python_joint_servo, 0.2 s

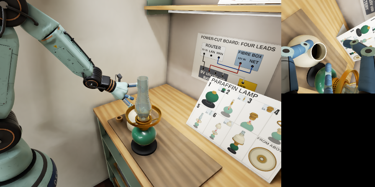R joints -20 9 133 43 -26 30, 502 116 187, 78 0 -62, 31 -86 39, 78, tips 0 -47 147, 41 24 147, -41 24 147. Torso joints 269. Camera 266 -525 613, 32 80 -50, 92 -39 -2
arm.servo_j([-0.350, 0.156, 2.313, 0.752, -0.453, 0.527])
arm.gripper.move(0.078)
arm.move_thumb(0.000, -0.047, 0.147)
arm.move_index(0.041, 0.024, 0.147)
arm.move_middle(-0.041, 0.024, 0.147)
torso.move(0.269)

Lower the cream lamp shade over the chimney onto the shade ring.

arm.servo_j([-0.350, 0.157, 2.313, 0.756, -0.455, 0.527])
arm.move_middle(-0.040, 0.024, 0.147)
